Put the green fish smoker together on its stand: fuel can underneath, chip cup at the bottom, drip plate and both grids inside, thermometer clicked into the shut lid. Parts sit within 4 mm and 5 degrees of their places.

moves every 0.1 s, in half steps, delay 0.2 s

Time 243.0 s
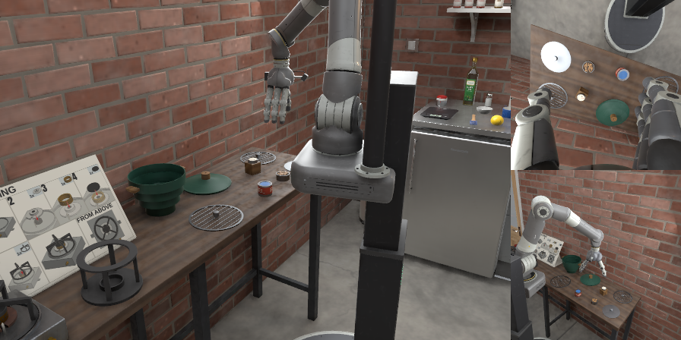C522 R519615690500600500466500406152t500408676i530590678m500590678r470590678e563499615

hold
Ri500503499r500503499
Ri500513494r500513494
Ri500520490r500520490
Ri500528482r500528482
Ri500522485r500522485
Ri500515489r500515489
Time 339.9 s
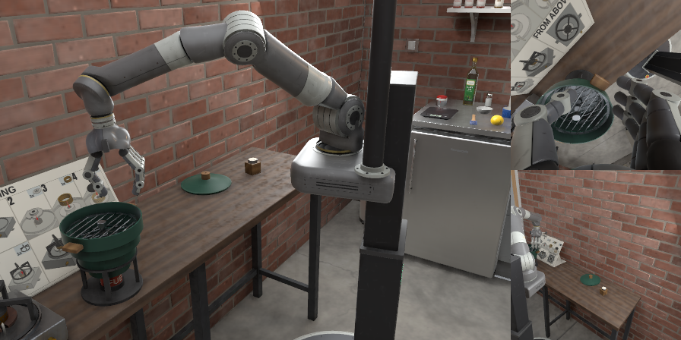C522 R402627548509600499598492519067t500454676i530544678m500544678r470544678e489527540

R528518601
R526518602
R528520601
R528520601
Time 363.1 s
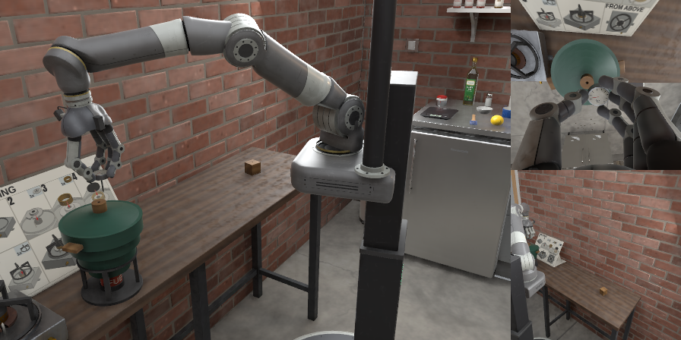C522 R395605518506599509556490582034t500475676i530513676m500533680r470514675e486533537

R500504503m500478494
Ri500501500m500477493
hold
R500498500
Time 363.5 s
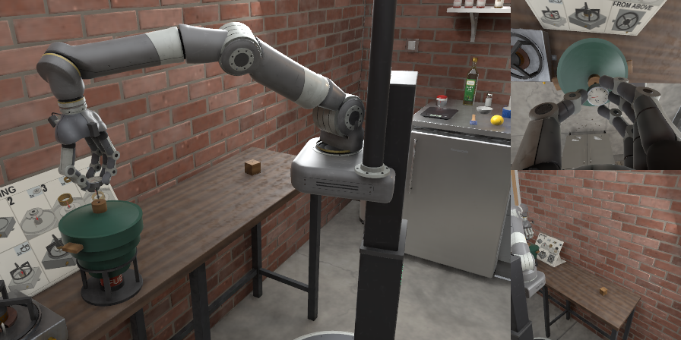C522 R393608516505600508556490582035t500474677i530514676m500532679r470515675e485535536

Rt500512496
hold
R503506500
R506514498
R504516496
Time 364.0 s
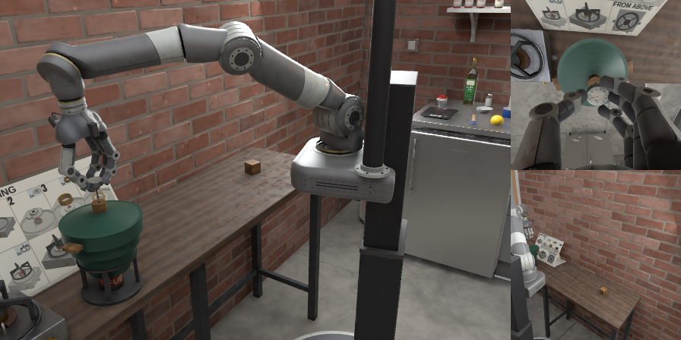C522 R393608516505600508556491582034t500474677i530514676m500531679r470515675e485535536

R501516499
hold
hold
R501500501
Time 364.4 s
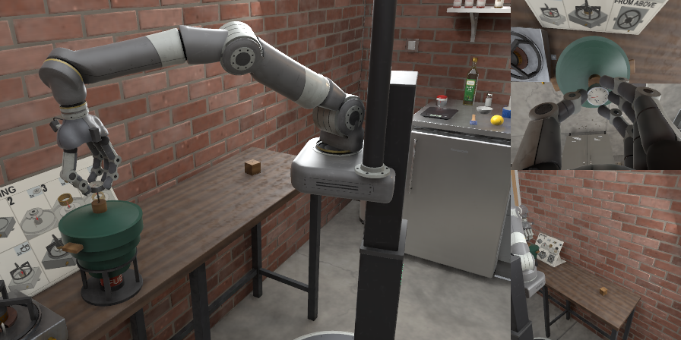C522 R394612515505600508556490582034t500474677i530514676m500531679r470515675e485535535

hold
R500502500
R500512503
R501526504
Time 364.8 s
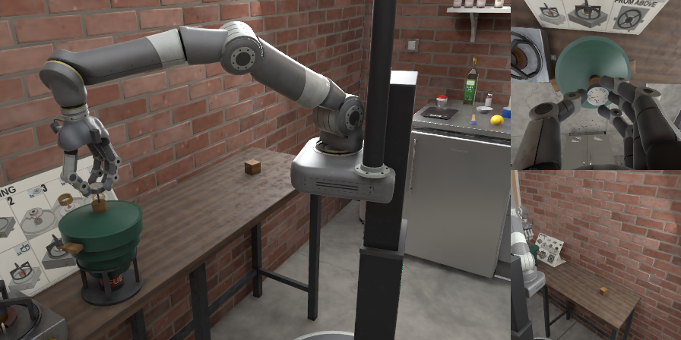C522 R394612515505600508556491582034t500474677i530514676m500531679r470515675e485535535

R501532501
R501532501
R501532501t500514496i500499500m500476493r500499500
R501534501t500515495
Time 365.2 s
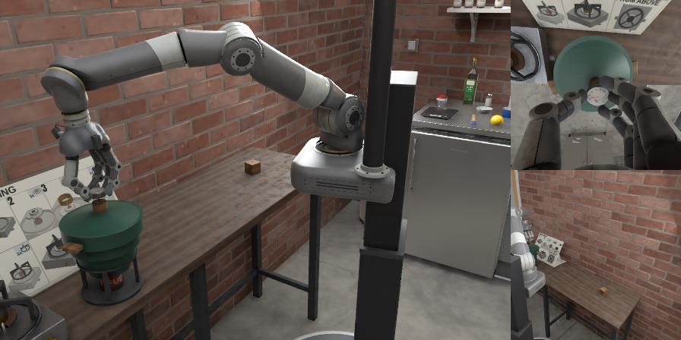C522 R394617515505600508556491582034t500474676i530514676m500531679r470515675e485536535

R501532501
R503528500r500499500
R503524500m500477493
Rt500519493i500499499m500480496
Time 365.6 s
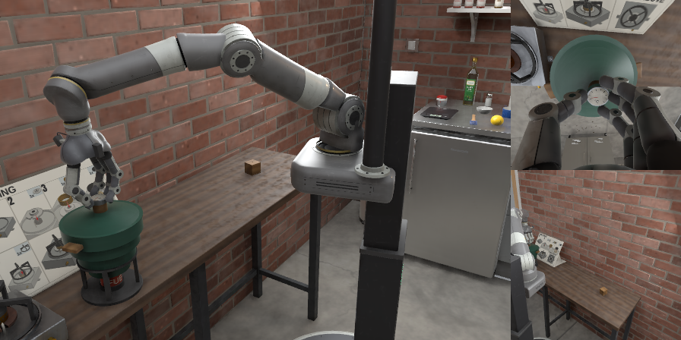C522 R394621516505600508556491582034t500474676i530514676m500532679r470515675e485537534

hold
Rt500520492i500498499m500478495r500499499
Rt500520492r500498499
Rt500521492i500498499m500476494
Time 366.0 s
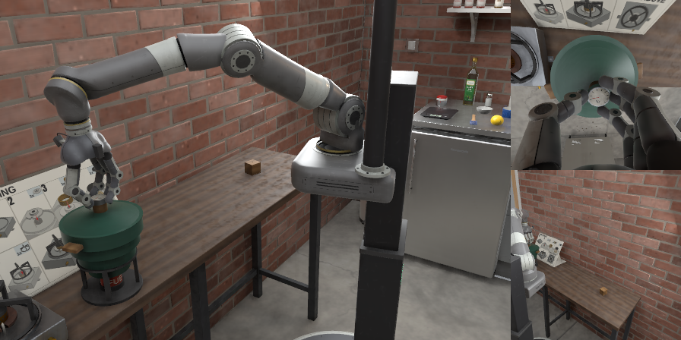C522 R394621515504600508556491582034t500476675i530513675m500533679r470514675e485537534

R504520502t500522491i500498499m500475494r500498499
R504512502i500498499r500498499
R503504500
R501496499
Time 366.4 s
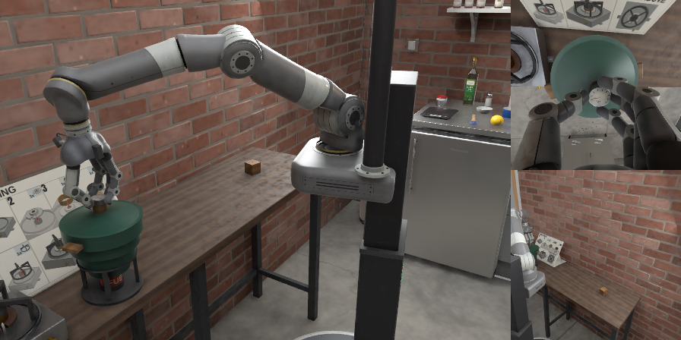C522 R393621515505600508556491582034t500477674i530511674m500534680r470512674e485537534

R501490499
Rt500520492m500473493
Rt500518493i500500501r500500501
R500496500t500516494i500501501m500473493r500501501
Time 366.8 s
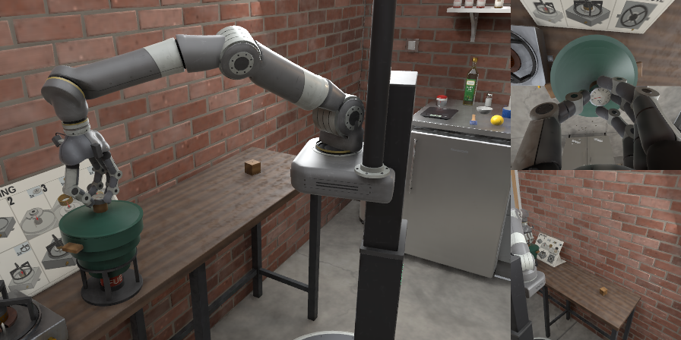C522 R394620515505600508556490582034t500479674i530510674m500536681r470511674e485538534

Rt500515495i500502501m500475494r500502501
Rt500513495r500502501
Rt500512496i500503501m500476494r500503501
R501498501t500509497i500502501m500482496
R499502501t500503499i500499500m500494499r500500499
R499504501t500500499i500499500m500501500
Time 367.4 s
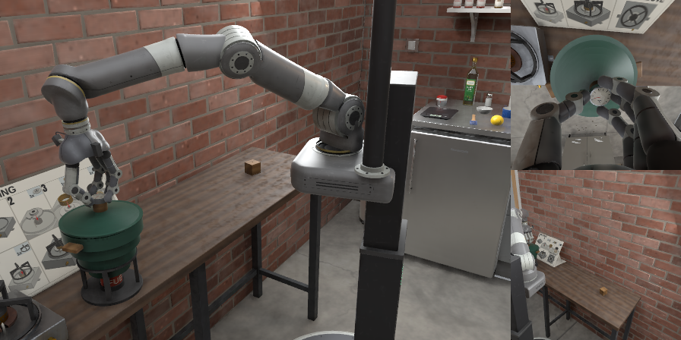C522 R394620515505600508556490582034t500478675i530512675m500536681r470513675e485537534

Rt500499500i500501500m500503500r500501500
Rt500497500i500503500m500504500r500503501
Rt500496500i500505500m500504500r500505501
Rt500486500i500518501m500508498r500517502
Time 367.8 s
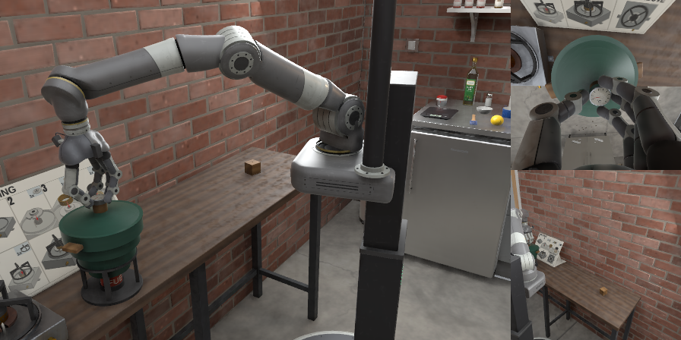C522 R393621515505600508556491582038t500476675i530512675m500538681r470513674e484538534

Rt500482500i500524502m500508498r500523502
Rt500485500i500521502m500503498r500520502
Ri500513501m500498498r500513501
R500498500t500496500i500506501m500495499
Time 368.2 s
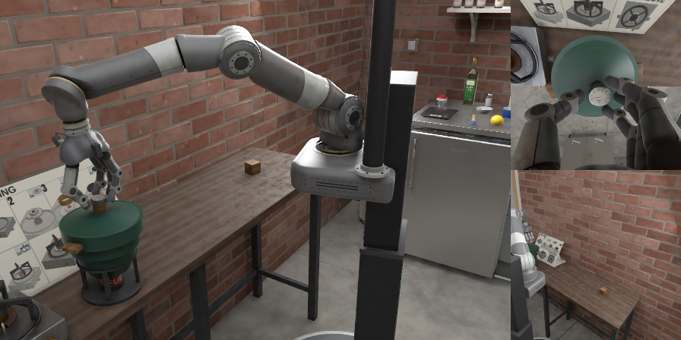C522 R393621515505600508556491582059t500463675i530531677m500545679r470531677e484537534

R500486500
R500470500
R501444501i500501500
R500426503
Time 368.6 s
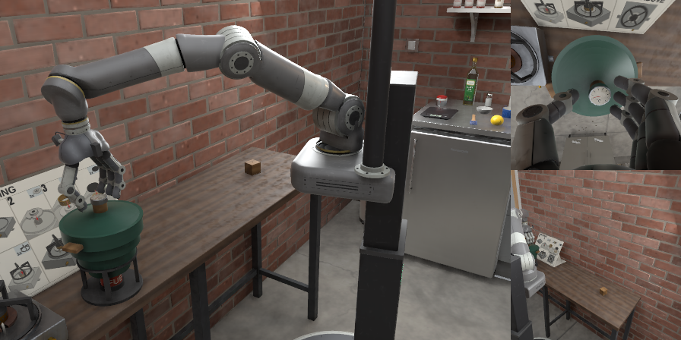C522 R393619515505600508556491582061t500458675i530540678m500542678r470540678e485537535

R500424500
R500436500
R500456500
R500476500
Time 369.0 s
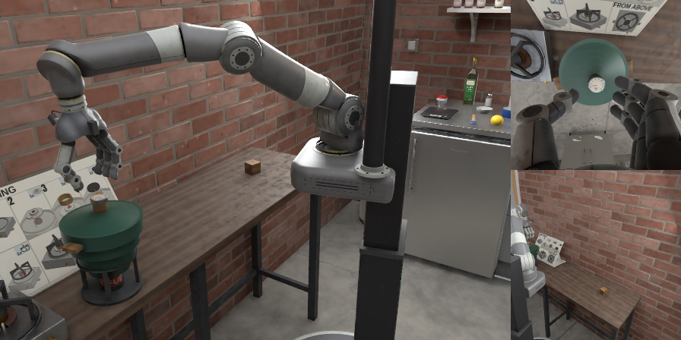C522 R393603515505600508556491582060t500458675i530540678m500541678r470540678e485535537

R500490500
hold
hold
R503520503499500501500t500495500i500504500m500504500r500505500
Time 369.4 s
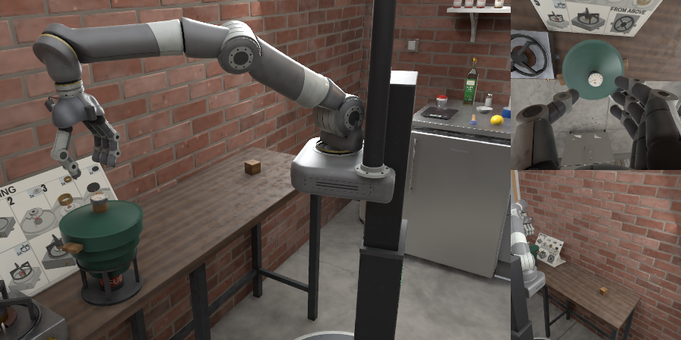C522 R393598515505600508556491582060t500458675i530541678m500541678r470540678e484535537

R502542506t500493500i500507500m500507500r500508500
R505562506496500501500m500506500
R505574506493500504500
R505566506
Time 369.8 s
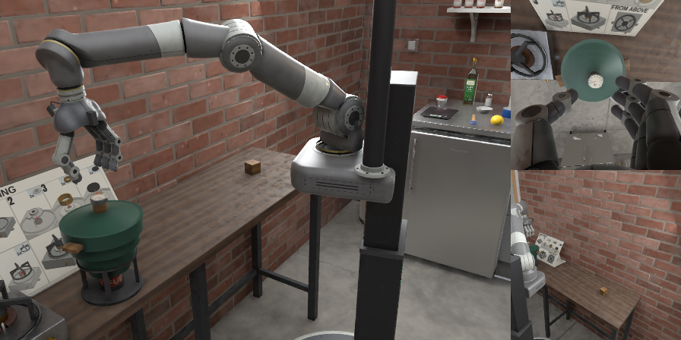C522 R394605516505600507556492582068t500454675i530545678m500545678r470545678e486533537

R503548503
R500536500
R500528500
R501514501
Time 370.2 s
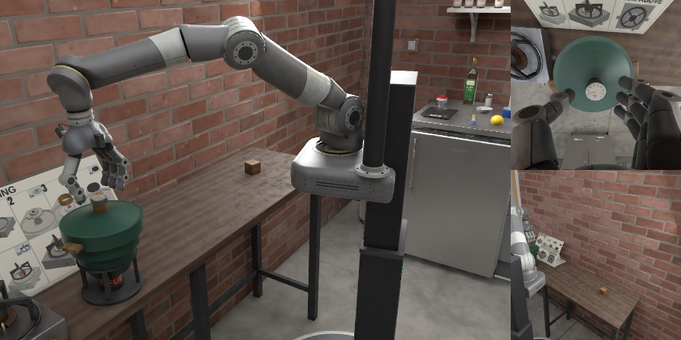C522 R394617517503600504556495582073t500451675i530547678m500547678r470547678e487533536

hold
hold
hold
Rt500504500i500496500m500496500r500496500
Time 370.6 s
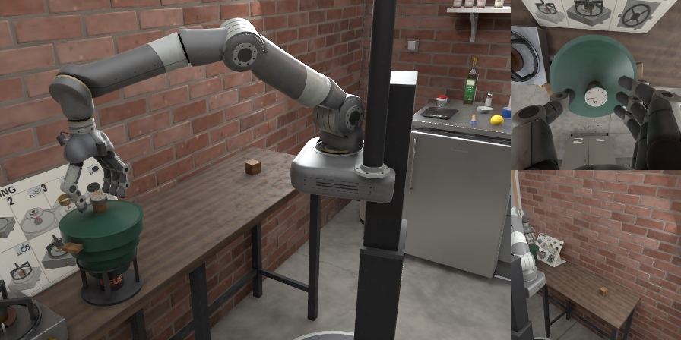C522 R394621517503600504556495582073t500451675i530547678m500547678r470547678e487533536

Rt500512500i500488500m500488500r500488500
hold
Rt500512500i500488500m500488500r500488500
Rt500511500i500488500m500488500r500488500
Rt500511500i500489500m500489500r500489500
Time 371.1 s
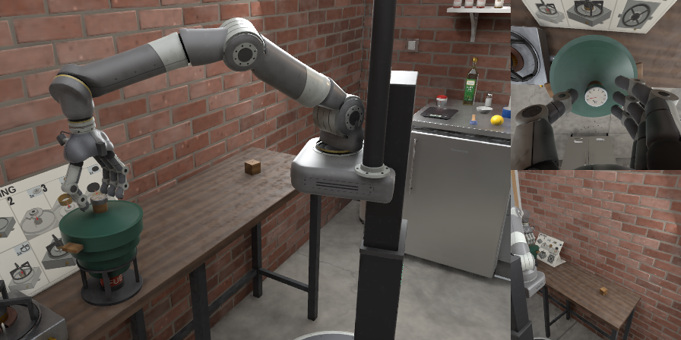C522 R394621517503600504556495582054t500460675i530537678m500537678r470538678e487533536

Rt500502500i500499500m500499500r500499500
Rt500503499i500500499m500499499r500500499
Rt500505498i500500499m500497498r500500499
Rm500496499
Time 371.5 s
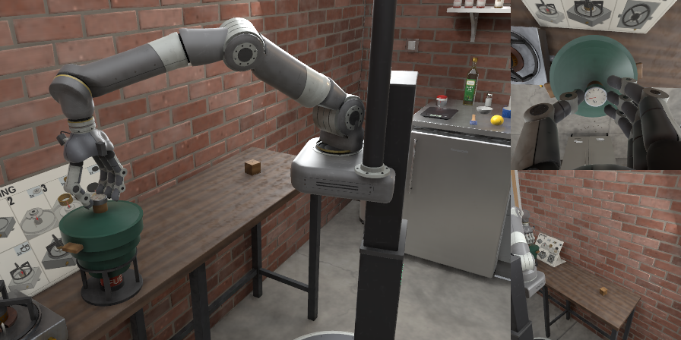C522 R394621517503600504556495582039t500468676i530528678m500530679r470529678e487533536

Rt500506499i500497500m500496499r500497500
R499498499m500495499
Ri500498500
R497500500t500505499i500498500m500493499
Rt500505499i500498500r500499500
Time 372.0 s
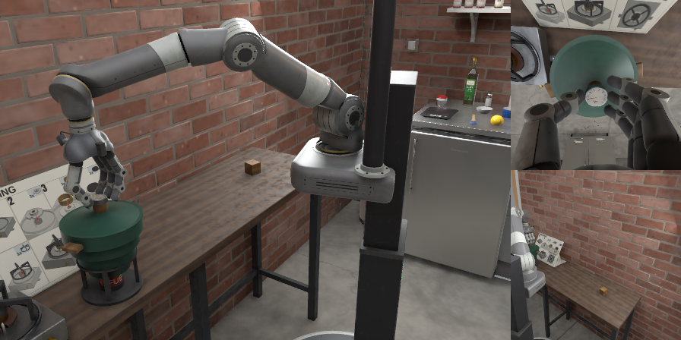C522 R394621517503600504556495582037t500470675i530527677m500530678r470527677e487533536

R499498499
Rt500505499m500492499r500498500
R500500500t500506499i500499500
hold
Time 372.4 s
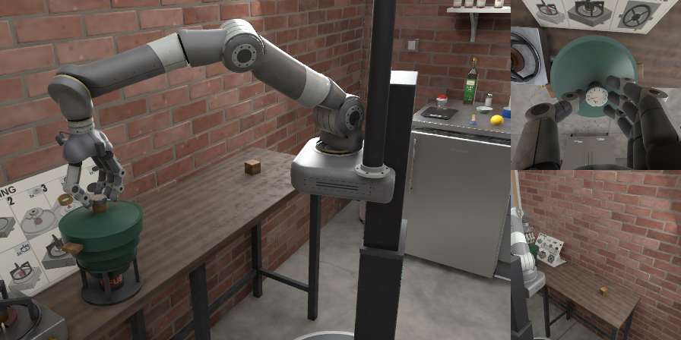C522 R394621516503600504556495582036t500471675i530525677m500530678r470526677e486534536

Rt500504499m500494499
Rt500501499m500498499
Rt500499500i500501500m500501500r500502500
Rt500498500i500503500m500502500r500503500
Rt500496500i500505500m500503500r500505500
Rt500495500i500506500m500504500r500505500
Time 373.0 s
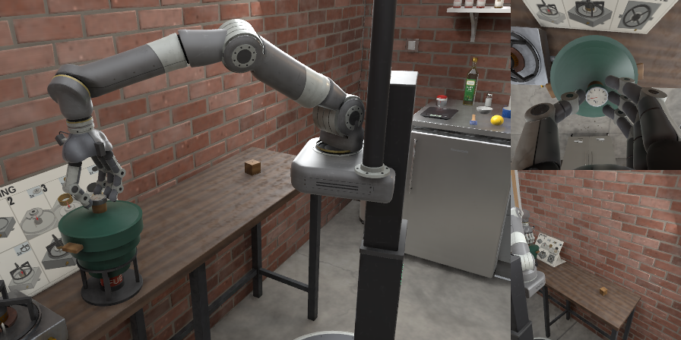C522 R394621516503600504556495582039t500470675i530525677m500532679r470526677e486534536

Rt500488500i500513500m500510499r500512500
Ri500512501m500507500r500511501
Rr500509501
Rm500501500
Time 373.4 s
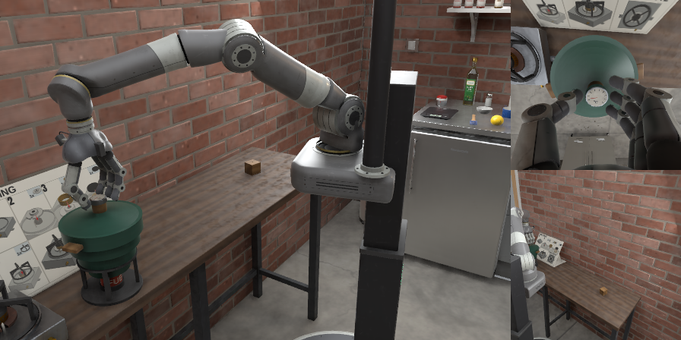C522 R394621516503600504556495582055t500461675i530536678m500539678r470536677e486534536

R500496500i500502500r500502500
R500484500
R501468501
R501444501
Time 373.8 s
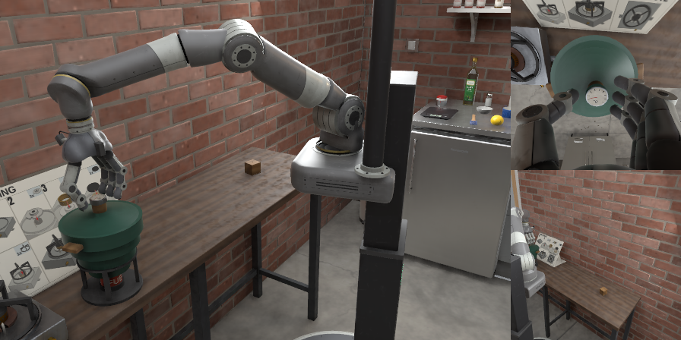C522 R394620516503600504556495582059t500458675i530540678m500540678r470540678e486534536

R500426500
R500426500
R500436500
R500456500500500500500
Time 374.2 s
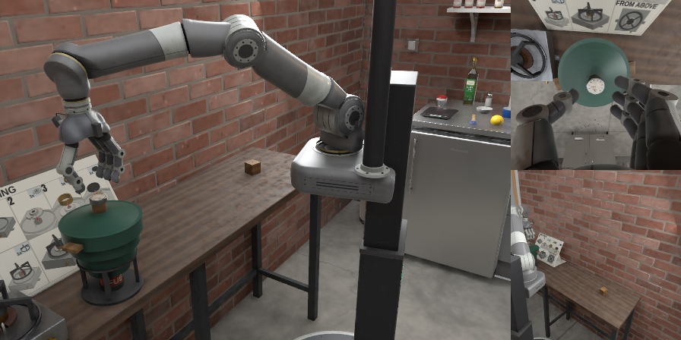C522 R394605516503600504556495582060t500457675i530540678m500540678r470540678e487531538

R501474501
R501488501
hold
hold
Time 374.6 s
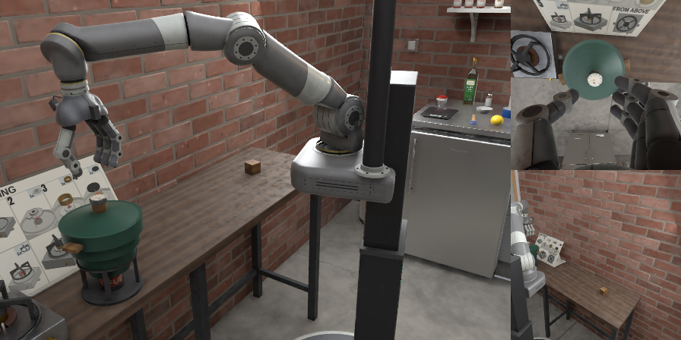C522 R394598516502600504556495582060t500457675i530540678m500540678r470540678e488530538

hold
R500500500
hold
hold
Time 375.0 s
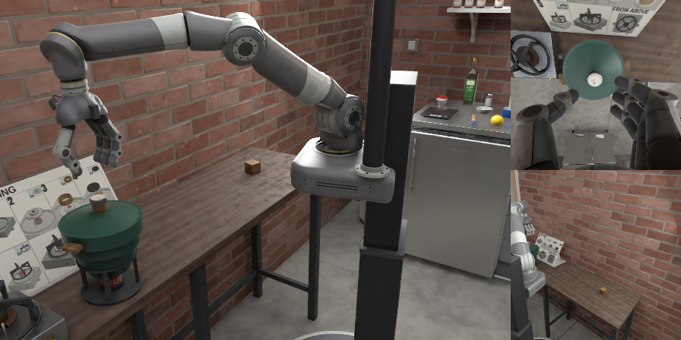C522 R394598516503600504556495582060t500457675i530540678m500540678r470540678e488530538

hold
hold
hold
hold
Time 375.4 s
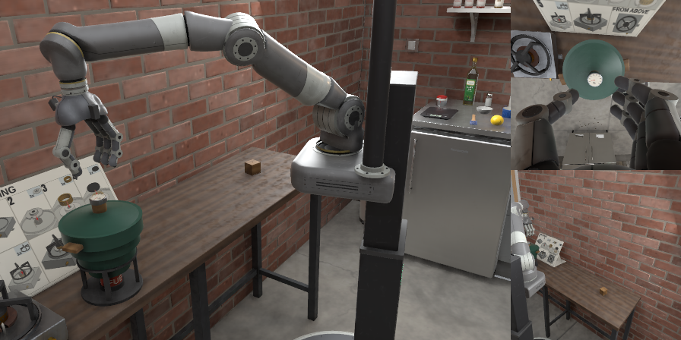C522 R394598516503600504556495582060t500457675i530540678m500540678r470540678e487530538

hold
hold
hold
hold
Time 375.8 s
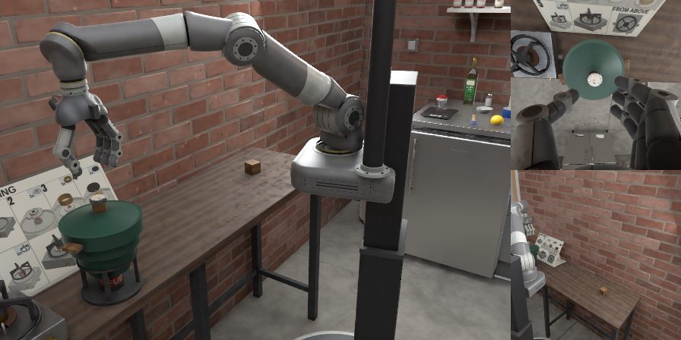C522 R394598516503600504556495582060t500457675i530540678m500540678r470540678e487530538

done
